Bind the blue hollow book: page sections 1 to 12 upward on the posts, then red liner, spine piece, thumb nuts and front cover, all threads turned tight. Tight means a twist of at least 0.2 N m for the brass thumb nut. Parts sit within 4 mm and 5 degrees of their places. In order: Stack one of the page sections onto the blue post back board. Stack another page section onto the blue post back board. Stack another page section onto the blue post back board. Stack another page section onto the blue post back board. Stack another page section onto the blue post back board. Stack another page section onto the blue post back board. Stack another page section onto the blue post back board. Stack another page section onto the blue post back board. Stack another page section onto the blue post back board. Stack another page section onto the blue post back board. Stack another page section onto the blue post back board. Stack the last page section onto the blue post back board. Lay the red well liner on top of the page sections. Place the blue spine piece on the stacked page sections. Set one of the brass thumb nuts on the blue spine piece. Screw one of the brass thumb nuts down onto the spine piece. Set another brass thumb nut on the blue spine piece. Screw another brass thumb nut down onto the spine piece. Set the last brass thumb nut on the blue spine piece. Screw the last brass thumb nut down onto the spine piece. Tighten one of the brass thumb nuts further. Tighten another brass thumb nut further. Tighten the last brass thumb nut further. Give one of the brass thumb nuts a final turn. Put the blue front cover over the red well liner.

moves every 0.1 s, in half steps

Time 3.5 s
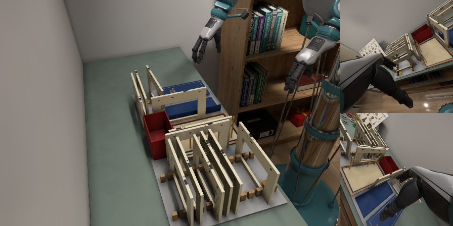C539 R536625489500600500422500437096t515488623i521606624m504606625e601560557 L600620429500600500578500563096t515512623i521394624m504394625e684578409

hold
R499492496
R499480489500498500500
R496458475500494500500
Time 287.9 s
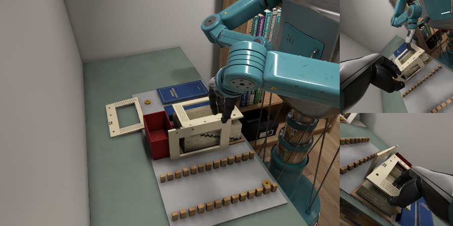C539 R552656451496600492404494473029t514525624i524569625m506569626e546616528 L532611382500600500527500404020t516471625i524436625m506436626e605574348

R500510500
hold
Rt503518496
hold
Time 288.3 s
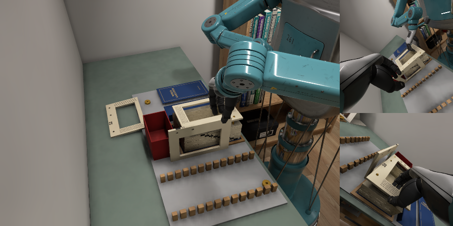C539 R552658451496600492404494473029t515525624i524569625m506569626e547617528 L532611382500600500527500404020t516471625i524436625m506436626e605574348

hold
hold
hold
R500510500 L497508511t500498500i500502500m500501500e495496503
R500520500t502513497i499493498m500492497 L494520527e493500504
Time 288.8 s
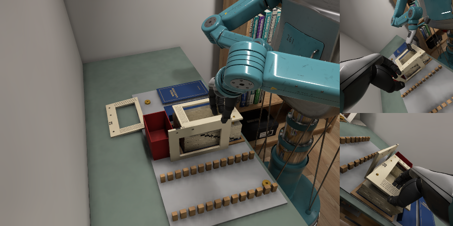C539 R552659451496600492404494473029t515525624i524569626m506569626e547617528 L532611382500600500527500404020t516471625i524436625m506436626e604574349

R500528500t500505499i500498499m500497499 L487536550
R499530502t500499500i500501500m500501500 L480550567
R500520500t500499500i500501500m500501500 L476556578
Rt500498500i500502500m500502500e500498500 L477560583500500500500
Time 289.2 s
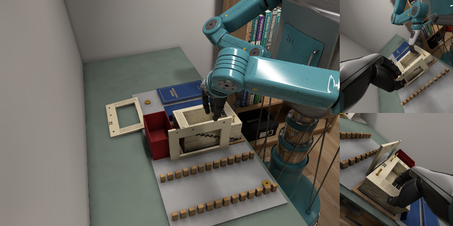C539 R552665451496600492404494473032t515523625i524570625m507570626e548619529 L528621396500600500527500404017t516469625i524438625m506437626e599578352

R500500500t500498500i500502500m500502500 L476560585
Rt500495500i500505500m500506500 L476562578
Rt500494500i500506500m500506500 L481564563e470526531
Rt500496500 L486562546e478522525
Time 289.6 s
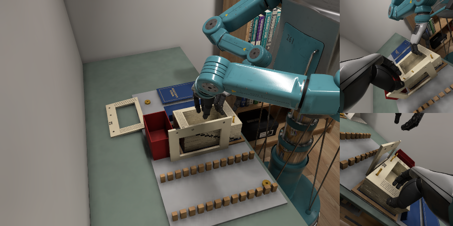C539 R552665451496600492404494473041t515519625i524575625m507575626e548619529 L524634412500600500527500404017t516469625i524438625m506437626e592583359

R500494500i500502500m500502499 L492552525
R500486500 L497542510
R500468500 L500526500
R500446500 L501512498
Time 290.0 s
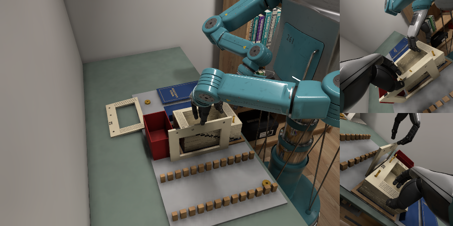C539 R552661451496600492404494473045t515517625i524577625m507577625e548618529 L523643415500600500527500404017t516469625i524438625m506437626e590587361

R501422498e480468483
R500404500e477460478 L500500500
R498400501e471442479
R492406506e464418489
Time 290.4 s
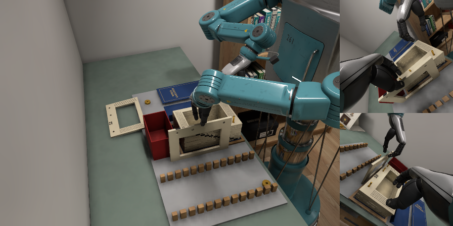C539 R552643452496600492404494473045t515517625i524577625m507577625e543609525 L523644415500600500527500404017t516469625i524438625m506437626e590588361

R477426522502494499500e464406522
R459450540502488499500e474410565
R443462556502484499500e491430600
R434462566502482499500e508450617
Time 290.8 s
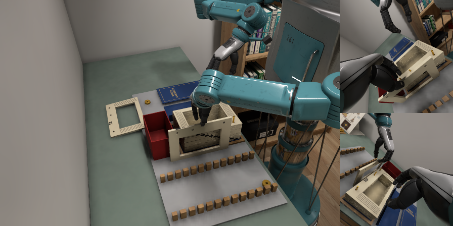C539 R544630459497600493406495466045t515517625i524577625m507577625e537591537 L523644415500600500527500404017t516469625i524438625m506437626e590588361

R428464570505480497500e521466622
R427464570505480497500e531476610
R427464570504480499500
R428464572504480501500
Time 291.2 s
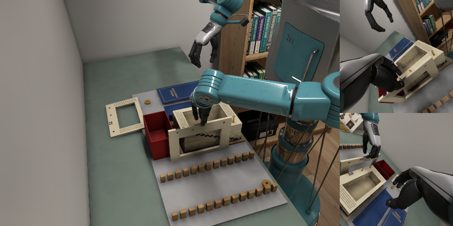C539 R529622474499600496412497452045t515517625i524577625m507577625e544585561 L523644415500600500527500404017t516469625i524438625m506437626e590588361

R428464572504480499500
R428464570504480499500
R430464566504482501500
R435466562504482501500
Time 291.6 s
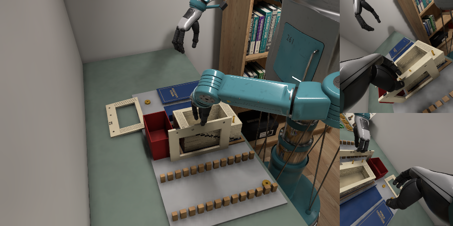C539 R516616488500600498419499441045t515517625i524577625m507577625e552580575 L523644415500600500527500404017t516469625i524438625m506437626e590588361

R452476548502486501500
R470486531502492501500
R485494514
hold
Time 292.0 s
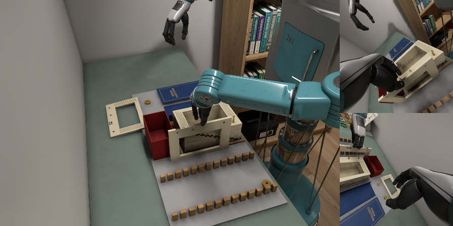C539 R507611497500600500424500435045t515517625i524577625m507577625e554579578 L523644415500600500527500404017t516469625i524438625m506437626e590588361

R500500500500500500500
hold
hold
L500504500
L500510500
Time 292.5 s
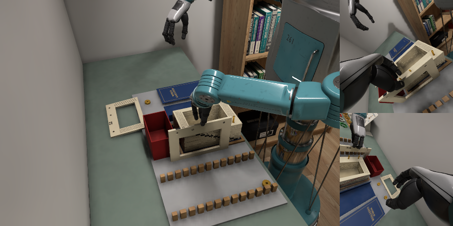C539 R507611497500600500424500435045t515517625i524577625m507577625e554579578 L523644415500600500527500404017t516469625i524438625m506437626e590588361

R501500498 L500514500498502499500
R502502494497502497500 L500516500
R504504487490504491500 L500516500
R509504478485508487500 L499516502t499496500i500502500m500504500
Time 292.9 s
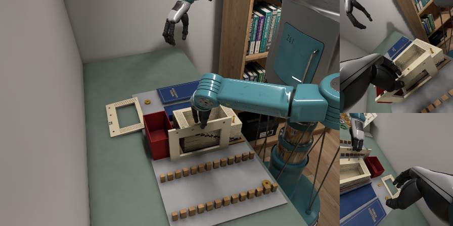C539 R507611495503600497423500436045t515517625i524577625m507577625e554580577 L523647415500600499526499403017t516469625i524438625m506437626e590589362

R513506471478510483500 L499514502t499494500i500505500m500506500
R517508465475512480500 L500514500t500494500m500506500
R517510463473514479500e502508501 Lt500494500i500505500m500506500
R518510462470514481500 L500504500t500494500i500505500m500506500
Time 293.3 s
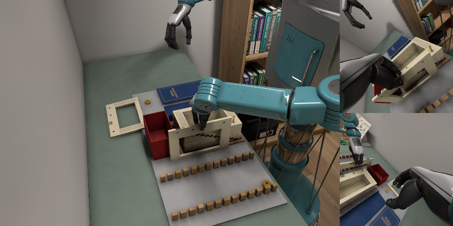C539 R511613487515597479418500443045t515517625i524577625m507577625e554582577 L523650415500600499526499403006t515463625i524442625m506443626e590591363

R517510463470514481500 Lt500499499i500505500m500501499
R517510463470514481500 Lt501493498i500502499m500504498
R516510461470514482500 Lt501485494i499504497m499506496
R518512462469512484500 Lt502478492i498507497m499509496
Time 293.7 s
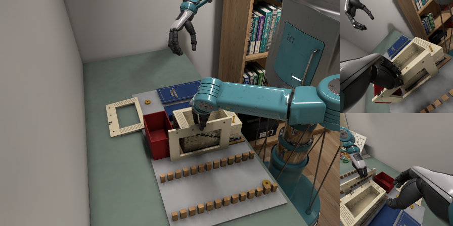C539 R515614478525587456413500451045t515517625i524577625m507577625e555585577 L523650415500600499526499403004t515463625i524444625m507444626e590591363

R519512464469512484500 Lt502479492i498508497m499510495
R517512463467514484500 Li498509497
R518512462467514486500 L500498500
R520512462469514486500 L500492500
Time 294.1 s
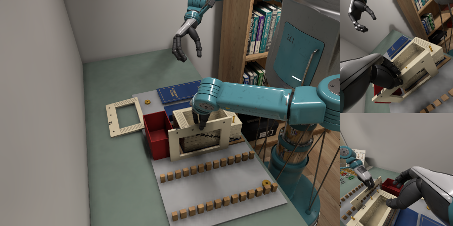C539 R519616471528573438409500459045t515517625i524577625m507577625e556591578 L523650415500600499526499403003t515462625i524444625m507444626e590591363

R520512462468514488500 L500478500
R520514462466514488500 L498460499
R522514461466514488500 L498440499
R522514461466514490500e513562485 L500424500e499460491
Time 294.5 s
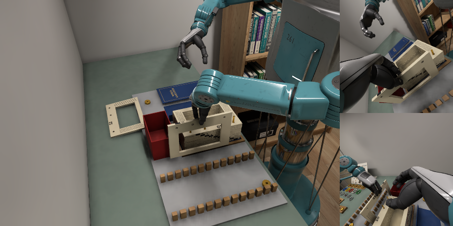C539 R523618461526550418405500470045t515517625i524577625m507577625e558600576 L523642415500600499526499403003t515462625i524444625m507444626e590587362

R522514461467514490500 L500412500e498452493
R523512459467512492500 L500408500e499452496
R521512458465514491500 L500404500e498454499
R520514460465514491500 L500404500e497454503
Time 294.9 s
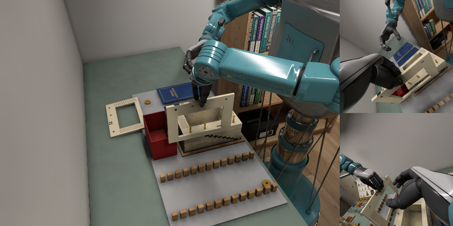C539 R528620451521527406402500479045t515517625i524577625m507577625e564618570 L523623415500600499526499403003t515462625i524444625m507444626e590577361

R521514458466514494500 L498404499e496456507
R520514454468514496500 L495408503501502498500e493454515
R518512441474512496500 L484424505501508498500
R517508430482508497500 L467446511500514500500
